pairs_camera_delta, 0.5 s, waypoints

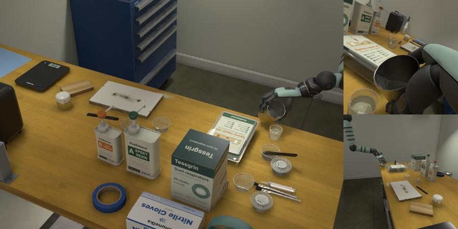R 397 -4 1666, -43 81 39, -90 -44 -8, 62, tips 15 10 124, 24 86 126, 5 89 125, -15 89 122, -35 81 109. Base. Camera 1093, 1 -79 -61

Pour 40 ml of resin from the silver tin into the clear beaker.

position x=-10 y=-26 z=-12 rotation rx=-20.5 ry=+2.9 rz=-4.0 grip=-15 thumb thumb_x=+3 thumb_y=+44 thumb_z=-12 index index_x=-1 index_y=-17 index_z=-1 middle middle_x=+0 middle_y=-22 middle_z=-3 ring ring_x=+0 ring_y=-6 ring_z=+0 little little_x=+1 little_y=+0 little_z=+0 | base forward=+0 left=+0 turn_left=+0.0
